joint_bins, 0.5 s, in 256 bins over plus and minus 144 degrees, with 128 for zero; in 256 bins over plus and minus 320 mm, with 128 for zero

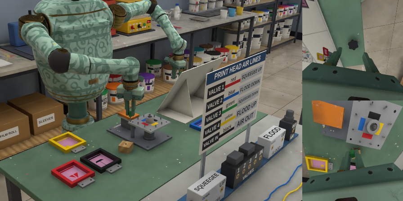R joints 81 17 -97 89 -130 95 -72, 441 -38 150, 1 0 -100, 89 46 1, 14. L joints 60 103 -99 106 101 -57 87, 215 567 100, 1 0 -100, -92 38 0, 64. Torso joints 478. Base. Camera 1481 -1060 830, -62 68 -39, 73 68 3

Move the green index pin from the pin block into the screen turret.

127 125 128 128 127 128 131 21 128 128 128 128 128 128 128 148 128 128 128 128
